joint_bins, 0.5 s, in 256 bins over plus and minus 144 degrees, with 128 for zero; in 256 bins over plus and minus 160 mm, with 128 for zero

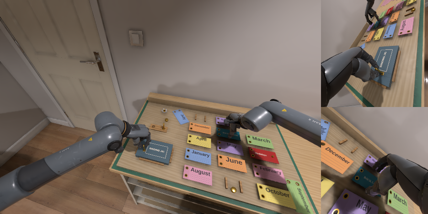R joints 30 77 -42 96 -129 51 -131, 577 -342 58, 0 0 -100, 97 -23 0, 64, tips 17 7 124, 27 87 125, 6 87 125, -13 40 67. L joints 19 55 -40 128 54 -58 1, 467 93 72, 0 -3 -100, -53 84 -3, 0, tips 16 -37 123, 24 -57 125, 6 -44 68, -13 -42 60. Torso joints 683. Base. Camera 133 2 623, 73 2 -68, 3 -100 0

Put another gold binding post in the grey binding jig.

128 128 128 128 128 128 128 170 128 128 128 128 128 128 128 128 128 128 128 128 128 128 128 128 128 128 128 17 128 133 128 128 124 128 128 128 132 128 129 132 128 128 128 128
